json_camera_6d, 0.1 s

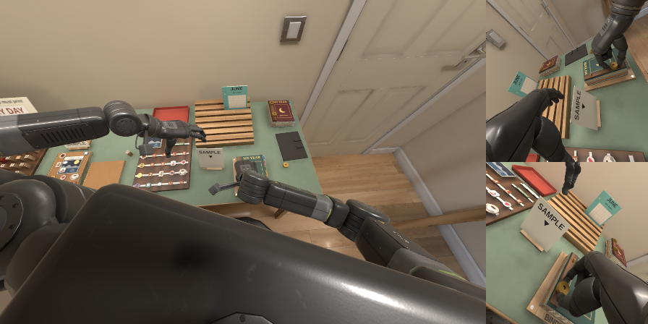R -7 66 636, 0 47 88, -16 -87 46, 9, tips 15 29 124, 16 63 126, 6 44 69, -10 40 61, -21 40 55. L -207 -53 601, 0 47 88, -87 44 -24, 96, tips 15 23 117, 21 -117 118, 4 -118 119, -13 -118 115, -28 -115 94. Base. Head 17 62. Camera 669, 0 -47 -88
{"right": {"position": [-0.007, 0.066, 0.636], "rotation": [-0.988, 0.137, -0.077, -0.157, -0.874, 0.459], "gripper": 0.009, "thumb": [0.015, 0.029, 0.124], "index": [0.016, 0.063, 0.126], "middle": [0.006, 0.044, 0.069], "ring": [-0.010, 0.040, 0.061], "little": [-0.021, 0.040, 0.055]}, "left": {"position": [-0.207, -0.053, 0.601], "rotation": [0.501, 0.764, -0.406, -0.865, 0.441, -0.238], "gripper": 0.096, "thumb": [0.015, 0.023, 0.117], "index": [0.021, -0.117, 0.118], "middle": [0.004, -0.118, 0.119], "ring": [-0.013, -0.118, 0.115], "little": [-0.028, -0.115, 0.094]}, "base": [0.000, 0.000, 0.000], "head": [0.295, 1.080]}

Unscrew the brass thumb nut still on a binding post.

{"right": {"position": [-0.007, 0.065, 0.636], "rotation": [-0.898, 0.388, -0.209, -0.440, -0.795, 0.417], "gripper": 0.000, "thumb": [0.016, 0.040, 0.121], "index": [0.017, 0.052, 0.122], "middle": [0.006, 0.044, 0.066], "ring": [-0.010, 0.041, 0.058], "little": [-0.020, 0.040, 0.054]}, "left": {"position": [-0.207, -0.053, 0.601], "rotation": [0.501, 0.764, -0.406, -0.865, 0.441, -0.237], "gripper": 0.096, "thumb": [0.015, 0.023, 0.117], "index": [0.021, -0.117, 0.117], "middle": [0.004, -0.118, 0.118], "ring": [-0.013, -0.118, 0.115], "little": [-0.028, -0.115, 0.094]}, "base": [0.000, 0.000, 0.000], "head": [0.295, 1.080]}
